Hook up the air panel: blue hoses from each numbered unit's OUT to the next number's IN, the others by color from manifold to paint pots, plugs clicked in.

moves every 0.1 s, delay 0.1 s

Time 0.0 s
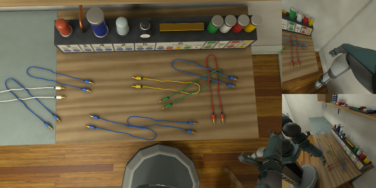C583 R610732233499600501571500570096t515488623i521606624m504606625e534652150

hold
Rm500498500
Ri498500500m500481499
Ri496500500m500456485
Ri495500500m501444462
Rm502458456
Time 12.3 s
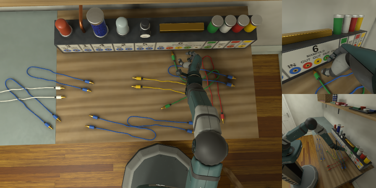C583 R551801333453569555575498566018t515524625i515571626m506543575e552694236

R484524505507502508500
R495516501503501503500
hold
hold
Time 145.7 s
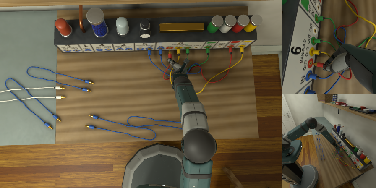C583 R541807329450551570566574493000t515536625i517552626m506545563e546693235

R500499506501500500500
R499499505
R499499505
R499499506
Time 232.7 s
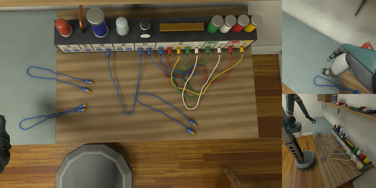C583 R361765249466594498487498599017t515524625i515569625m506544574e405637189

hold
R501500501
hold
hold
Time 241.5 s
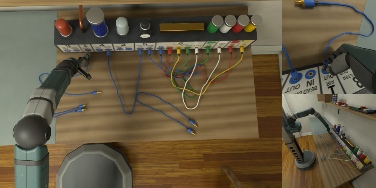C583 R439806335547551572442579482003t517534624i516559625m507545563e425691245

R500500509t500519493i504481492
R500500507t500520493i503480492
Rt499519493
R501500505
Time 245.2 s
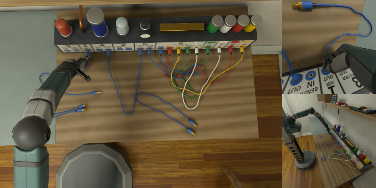C583 R438806333548551571440579485000t520539624i517556626m506544566e425690244

R499500495t495492500i498506499m500500506
R498499491t495489500i498510499m500499507
R494494487501501501500t496489501i498512500m500500502
R490488484501503502500i499507500m500500502
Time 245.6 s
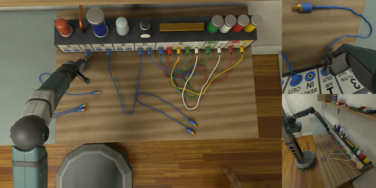C583 R437805330548549573440579486009t515529624i516564625m506543572e424686243

R489485481502509506500t500497500m500500502
R492486476504519512500m500500502
R498490474505526516500
R505495475506529518500
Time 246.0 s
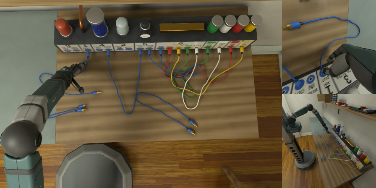C583 R434800320556554563428569506013t515527624i515567625m506543574e423677239

R509499477506530518500
R511500478506530519500
R512499478506530519500
R512499478506530520500
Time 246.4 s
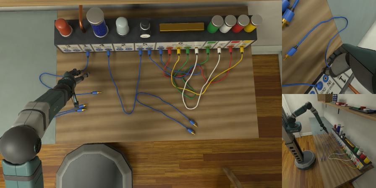C583 R439800310563565542423546544013t515527624i515567625m506543574e425672236

R512499478507530520500
R512499478507529520500
R512499478507529520500
R513499478508529520500
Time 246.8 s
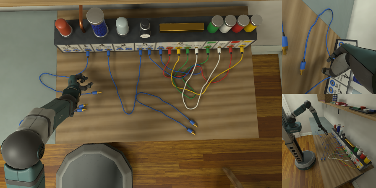C583 R443800300556580523440520577013t515527624i515567625m506543574e429669234

R513502478508528520500
R513506480508527519500
R510512484506521516500
R506519491504513510500
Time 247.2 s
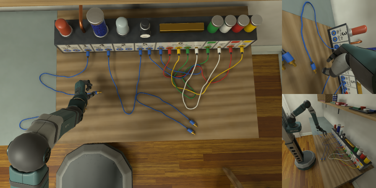C583 R447803291540591515470498595013t515527624i515567625m506543574e434669233

R502519497502506504500
R501510500501502501500
hold
hold
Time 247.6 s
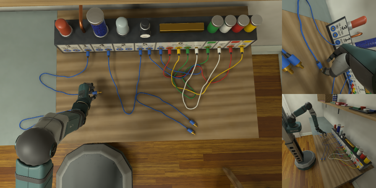C583 R448807291537592515475495597013t515527624i515567625m506543574e435673236

R500500499
R500505500
R500512500500500500500
R500518499
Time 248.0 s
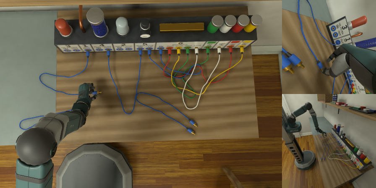C583 R448810290537592514475495597013t515527624i515567625m506543574e435675237

R500518500
R500513500t500501500
R499506500t501506499i501494499m500500499
Rt500501500i500499500m500500501
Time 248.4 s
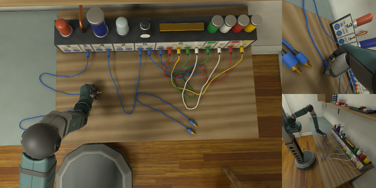C583 R448815290537592514475495597012t514527624i515566625m506543574e436680239

Rt502507499i501493499m500500499
Rt502513497i501488497m500500497
R500501500t502517495i502485495
R500501500t502514496i502488496m500500497
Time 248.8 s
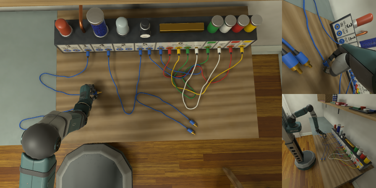C583 R448815290537592514475495597003t515534623i516559624m506543571e436680239

Rt502511497i502490497m500500497
R499501500501497497500t502509498i501492498m500500497
R498502499503491491500t502510497i501491497m500500497
R498502498506486485500m500500497
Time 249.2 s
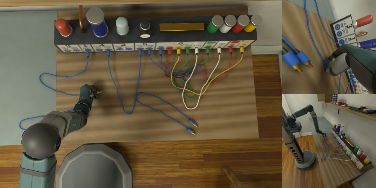C583 R448815290541589518470494595002t515534623i516560624m506543568e435681240

R497503497508483480500t501508498i501492498m500500497
R497503497510484479500t500506499i500494499m500500497
R498504497510486480500t500504499i500496499
R499503497508491486500t501509498i501490497m500501499
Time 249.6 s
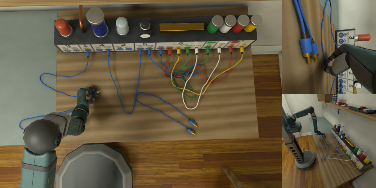C583 R447815290557572539448494585003t515534623i516561625m507543564e434688243

R499502499504495493500t502514495i503485494
Ri503484494m500501499
Rt502515496i503483494
R500501499500500500500t501514495
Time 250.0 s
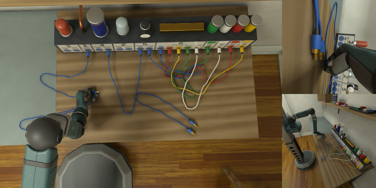C583 R447815290560567544445495583002t515535623i516560625m507545563e434690244

hold
hold
R500489500499498497500t502517494i503480492
R502477502497496494500t502518494
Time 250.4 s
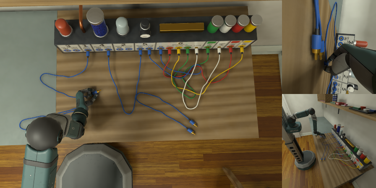C583 R447814290560566544444496583002t515535623i516560625m507545563e434689243

R508469509494492486500t502515495i503483493
R515470515490487479500t501509497i502489496m500501499
R520475520488484475500t501507498i501492497
R522481522487483474500
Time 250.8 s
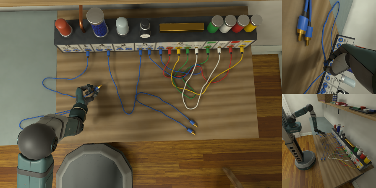C583 R453802296569555547434522572003t514534624i516559625m507545562e434676238

R523486522487482475500t502511497i502490497
R524489523487482475500t502513496i502488496
R525493523487481476500t502515495i503486495
R526497523486480476500t502517494i503483493m500500501
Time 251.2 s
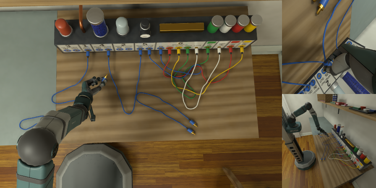C583 R463796306572538558433558546003t515534624i516559625m507546562e437674235

R526501522486480477500t502519493i503481492
R527504523486479477500t502520493
R526508524486478478500t503520493
R525511526487479480500
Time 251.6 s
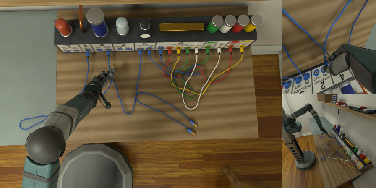C583 R473798316563529572447584513002t514534624i516559624m507545563e441679237

R518516528490483486500
R511519529494489491500
R505519525497494496500
R501515519499497498500
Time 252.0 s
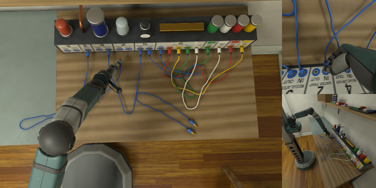C583 R478805328554528579459591495002t514535624i516559624m507545563e444690241

R499508510500498499500
Rt502514496i502487496
R499500501500500500500t502508498i501493498m500500499
Ri501492498
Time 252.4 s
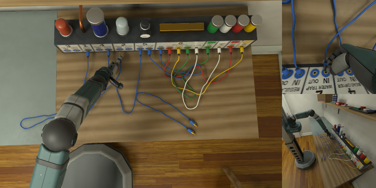C583 R478807330553528580460592494003t514535624i516560625m507545563e444694242

Rt501509497
Rt501509497
hold
hold
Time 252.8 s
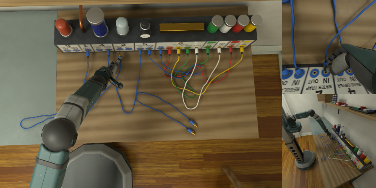C583 R478807330553528580460592494003t515535624i516560625m507545562e444694242

R501499501
hold
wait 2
R500502504
R500502509
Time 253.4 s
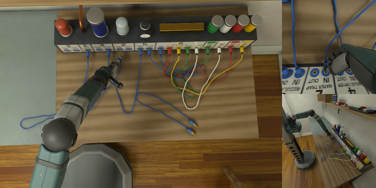C583 R478807331553528580460592494003t515535624i516560625m507545562e444694243

R500501510499500500500
R500499508498499500500
R500499506497499500500
R500498504497499500500
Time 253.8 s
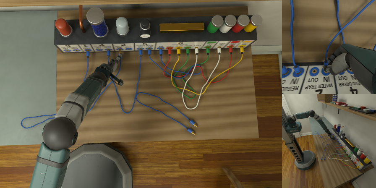C583 R478807334552530580460591492003t515535624i516560625m507545562e443696243

R501497503496498500500t501511497i502488496m500500501
R501496503495498500500t501513496i502486495
R500497505t501516495i503484494
R500498506t501517494i503482493
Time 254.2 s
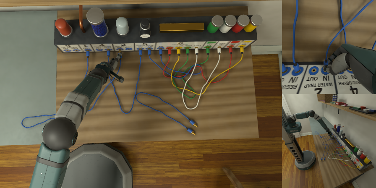C583 R478806335550535579460591485002t516535624i516560625m507545563e443696243

R501499507t502519493i504480492
R501499508t501520492i503479491
R501499509
R501499510i504479492
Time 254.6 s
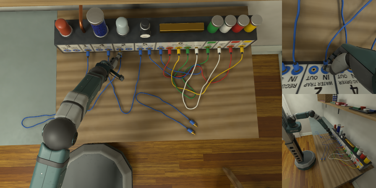C583 R478806336550536579460590485002t517536624i515560625m507545563e443697243

hold
hold
hold
hold
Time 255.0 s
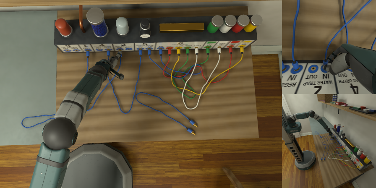C583 R477806337549535579460590485001t518536623i520561626m507546563e443697244

hold
R502500503t500518493
R500500501t499512496i499484494m500499503
R501501497t498500500i498495498m500499506
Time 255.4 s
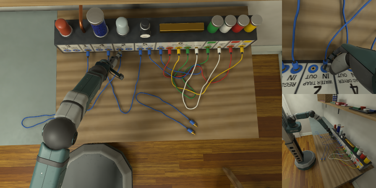C583 R477806337549535580460590485001t518536623i520561626m507545563e443697244

R502501491t497495501i497501500m500499509
R503502485501501499500t498495501i498503500
R503502481t499496500i498503500m499500508
R502501486t500498500i498502500m499500506
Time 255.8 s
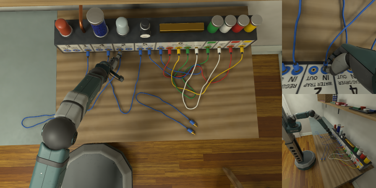C583 R478807333550534580461591486007t515531624i517562626m507544572e444694243

Ri499500500m499500505
Rt500501500
Rm500500501
Rt500505500i500494500m500500498
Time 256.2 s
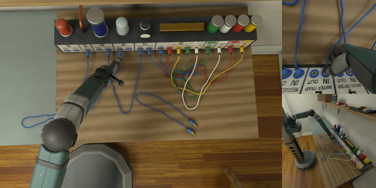C583 R478807331550534579461591486008t515530624i515563626m506544578e444693242

R500501499t500505500m500500497
R499502499t500505500i500494500
Rt500505500i501494500
R499500501t500504500i501494500
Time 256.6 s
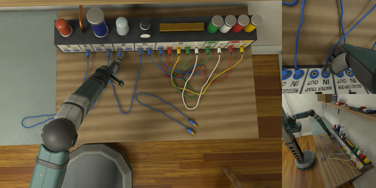C583 R478807330550534579461591486000t515536624i516557626m506544575e444693242

R500499502t500505500i501493499
R501499503t500503499i500495498
R501497508500500500500t501508498i502490497m501500498
R499496513t501514495i503484494m501500497
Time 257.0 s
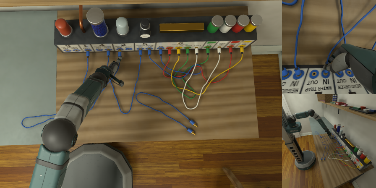C583 R478807331550534579461591486000t516538625i516555626m506544574e444694242

R498495516t501516494i503481493m500500497
R498495518501500500500m500500497
R498495520m500500497
R498494521501499500500m500500497
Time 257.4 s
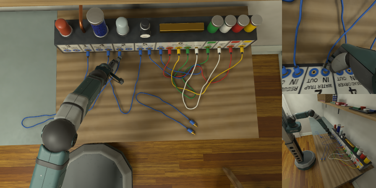C583 R477807333550536579459590485000t520542623i516557627m506544570e443695243

hold
R499495520t496512496m500500497
hold
hold
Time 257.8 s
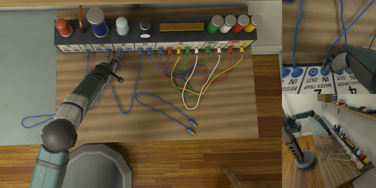C583 R477806333550537578459590484000t521542623i517558627m506544567e443695243

R501495519m500500497
R502495518
R503494520
R503494522m500501498
hold
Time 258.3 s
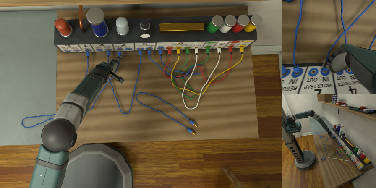C583 R478806334550537578459590484000t521542623i517558627m506544564e443695243

R501495519503500499500
hold
hold
R500498508
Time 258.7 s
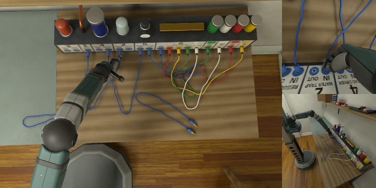C583 R478806334550537578459590484000t521542623i517558627m506545563e444696243

R499500498t495505498i501485495m500499503
R498500493t495494500i500498498m500499506
R496497489t495487501i499509499m500499510
R489492484502502502500t496487500i500510498m500500509
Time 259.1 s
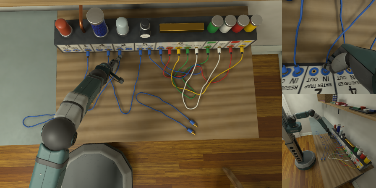C583 R477806332550535579460590486000t517536624i516558626m506544569e443692242

R482487480504505505500i499510499m500500506
R476484473507513510500t499496500i499504500m500500504
R474482465510521516500m500500503
R476483462513525520500m500500501
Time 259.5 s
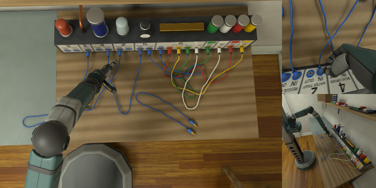C583 R469800320559535573447585502013t515527624i515567626m506543576e439680238

R479485462514527522500i500499500m500500499
R482489464513527523500
R483491464513526524500
R483495464513525524500
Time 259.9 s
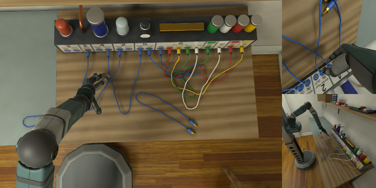C583 R461795304571544555431560541013t515527624i515566626m506543575e436670233

R483498463513525525500
R483501463514524526500
R484503464514524526500
R485507464513523527500
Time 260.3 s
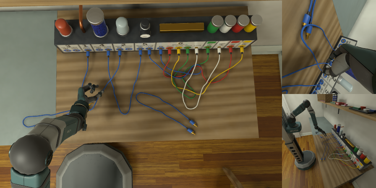C583 R454795288568561540436523573013t515527624i515566626m506543575e434667231

R487510466512521525500
R491514476509515519500
R495517487506509512500
R498513495503505506500
